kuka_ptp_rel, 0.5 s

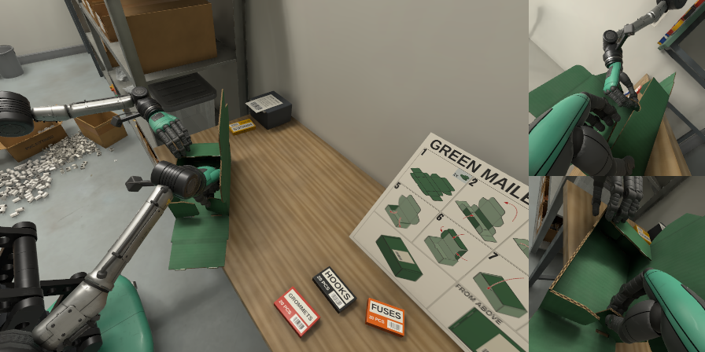R joints 36 31 -37 91 50 -62 -25, 552 -118 846, 13 -6 -99, 60 80 3, 0, tips 17 38 124, 22 51 124, 8 48 124, -11 43 56, -22 42 51. L joints 38 21 -24 61 107 -73 -98, 547 72 867, 18 -63 -76, 3 77 -63, 55, tips 15 -13 124, 21 -82 125, 4 -84 126, -13 -81 122, -27 -83 109. Torso joints 288. Base. Camera 419 -568 1394, 39 58 -72, 83 -56 1

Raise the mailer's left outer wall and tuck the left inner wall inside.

R: PTP_REL {A1 0.08, A2 0.37, A3 0.22, A4 1.04, A5 0.06, A6 -0.68, A7 0.56}
R: SET_thumb({thumb_x -1.4, thumb_y 0.0, thumb_z 0.0})
L: PTP_REL {A1 -3.18, A2 1.00, A3 0.79, A4 3.94, A5 -0.22, A6 2.16, A7 0.87}
L: GRIP(50.1)
L: SET_middle({middle_x 0.0, middle_y 1.2, middle_z -0.2})
